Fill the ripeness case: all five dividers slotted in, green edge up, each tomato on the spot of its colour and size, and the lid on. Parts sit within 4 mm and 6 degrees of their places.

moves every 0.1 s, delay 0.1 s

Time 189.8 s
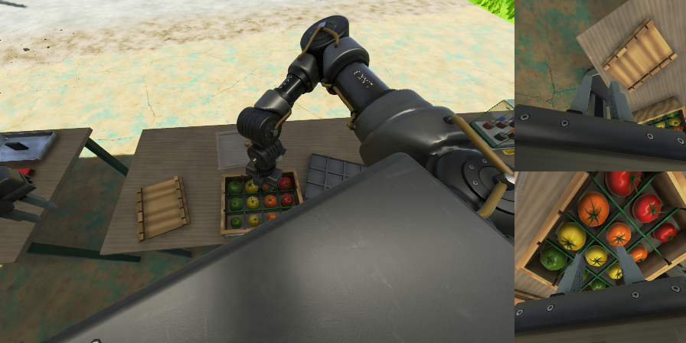C560 R505647317500600500587500451048e540551359 L370604281500600500564500577027e351517226 E472559

hold
R497500509
R495500518500501500500
R492500532
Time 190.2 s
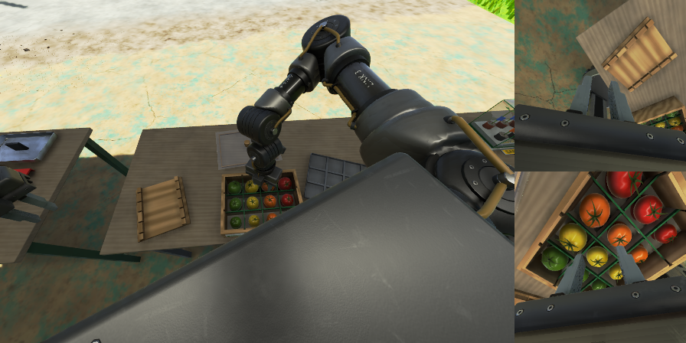C560 R505647319500600500587500451048e541551359 L370605281500600500564500577027e352517225 E472559

R490500543500502500500
R487500552
R485500554500502500500e511493502
R485500556500502500500e505493501
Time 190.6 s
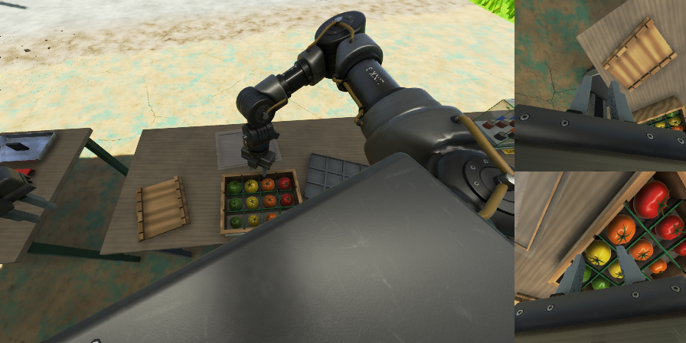C560 R500647337501600500586499449048e547550360 L370604281500600500564500577027e351517226 E472559

R485499556500502500500e500494501
R486499556501502501500e496496500
R486500555501502501500
R486500556501502500500
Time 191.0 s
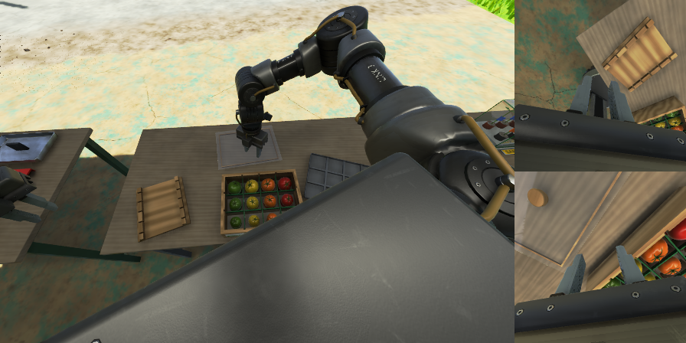C560 R494647362500600499584500446048e547548360 L370605281500600500564500577027e351517226 E472559

R485501555501502500500
R486501552501502500500
R487502548501502500500
R490503537
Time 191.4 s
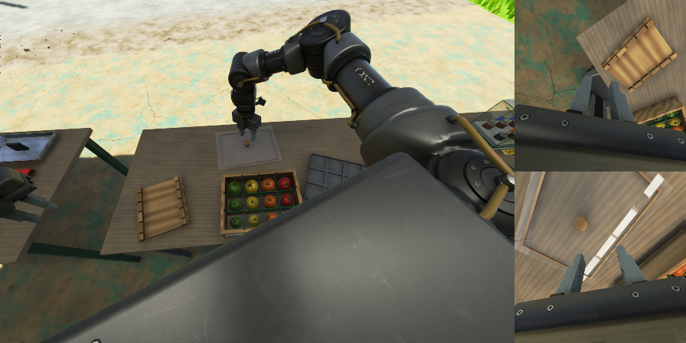C560 R489648384500600500583500444048e537550358 L370605281500600500564500577027e351517226 E472559

R494503523500501500500
R497502511
hold
hold
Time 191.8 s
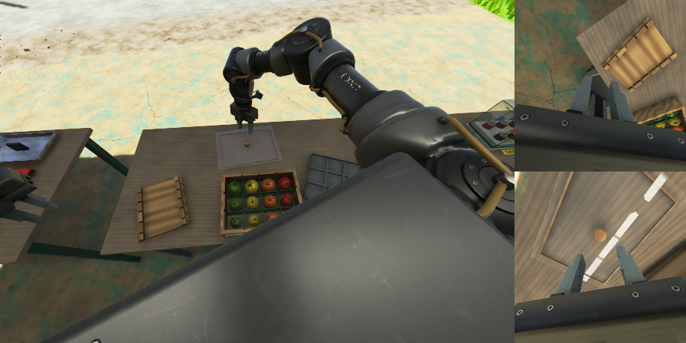C560 R487649390500600499582499443048e531552357 L370605281500600500564500577027e351517226 E472559

hold
hold
R501508500
R501516501501501500500
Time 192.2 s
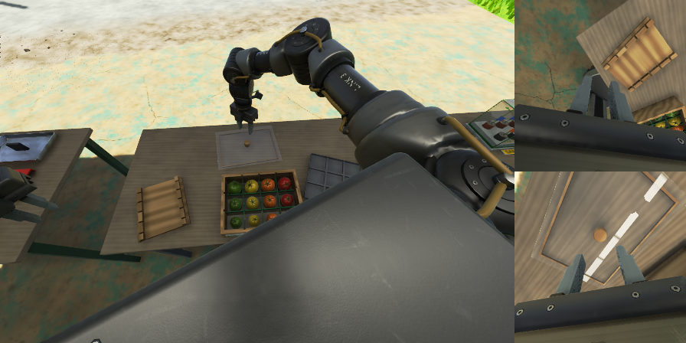C560 R487649390500600500582500443048e531553357 L370605281500600500564500577027e351517226 E472559

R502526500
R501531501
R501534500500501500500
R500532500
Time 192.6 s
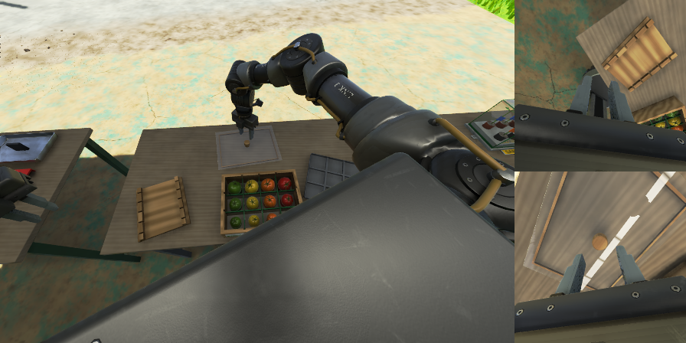C560 R487661390500600500582500442048e528561355 L370605281500600500564500577027e351517226 E472559

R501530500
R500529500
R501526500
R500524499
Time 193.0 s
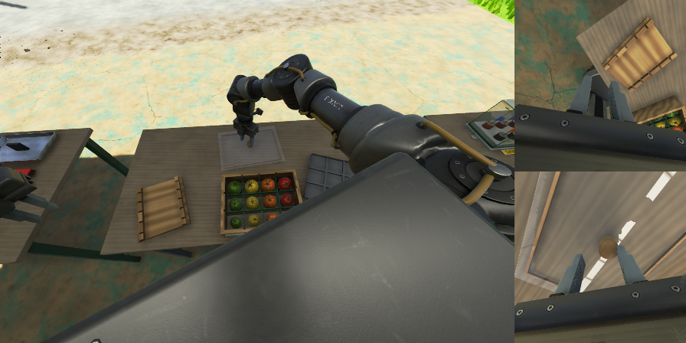C560 R487670392501600501581500441048e524569354 L370605281500600500564500577027e351518227 E472559

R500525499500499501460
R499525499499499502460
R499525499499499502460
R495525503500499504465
